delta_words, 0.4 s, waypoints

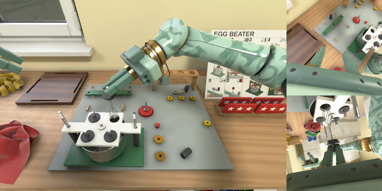R -83 208 255, -78 42 -46, 50 -1 -87, 9. L -365 191 348, 53 79 30, 48 0 -87, 50. Base. Head 0 42. Camera 1280, 0 67 74, 100 0 0

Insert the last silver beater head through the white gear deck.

R right 1 down 39 tipaway 0 close 9 L right 0 B500500500
